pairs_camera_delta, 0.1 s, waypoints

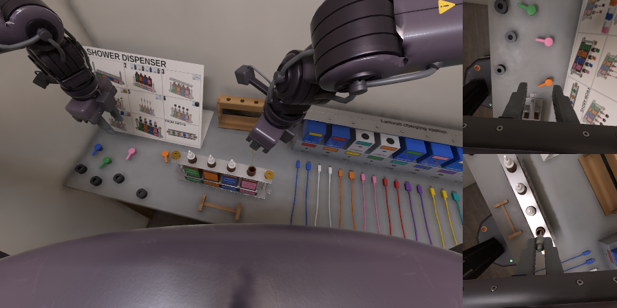R 60 -28 463, -20 35 91, 53 -74 40, 12. L -326 -84 562, 0 48 88, 21 -86 47, 35. Base. Camera 679, 0 -48 -88

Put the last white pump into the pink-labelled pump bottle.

R: position x=+2 y=+40 z=+61 rotation rx=-0.1 ry=+0.0 rz=+0.1 grip=-3 | L: position x=+0 y=+0 z=+0 rotation rx=+0.1 ry=+0.3 rz=-0.1 | base forward=+1 left=+1 turn_left=+0.0
